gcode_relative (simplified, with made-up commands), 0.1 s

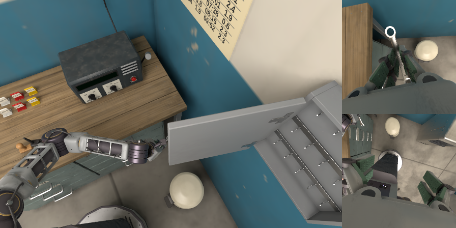R 419 -91 598, 0 0 -100, 0 -100 0, 112. L 589 309 108, 44 18 -88, 27 -96 -6, 13. Camera 503 30 1089, 20 38 -90, 89 -45 0

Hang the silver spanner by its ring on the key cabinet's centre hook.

T1 G91 G1 X-0.1 Y-0.5 Z0.0
T2 G91 G1 X4.8 Y-23.9 Z3.4 A0.8 B-2.0 C-0.8 S0.0
